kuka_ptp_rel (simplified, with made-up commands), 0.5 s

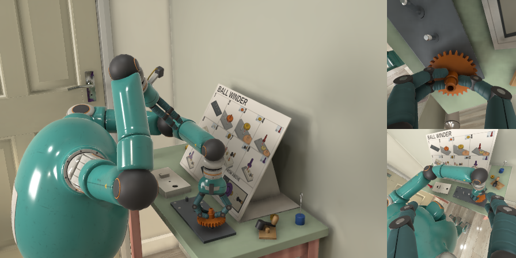R joints 66 97 21 126 -42 88 -40, 222 -197 1336, 44 60 -67, 55 -77 -32, 126, tips 0 -75 146, 12 74 147, -12 74 147. L joints 100 4 -72 68 -90 90 59, 387 -173 946, -6 -1 -100, 91 -41 -4, 14, tips 0 18 129, 12 -14 131, -12 -14 131. Torso joints 480. Base. Camera -34 -1433 1722, 27 90 -33, 96 -29 -3

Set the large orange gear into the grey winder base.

L: PTP_REL {A1 -1.00, A2 -0.48, A3 -0.93, A4 -0.37, A5 -0.72, A6 -1.06, A7 -0.21}
L: GRIP(0.6)
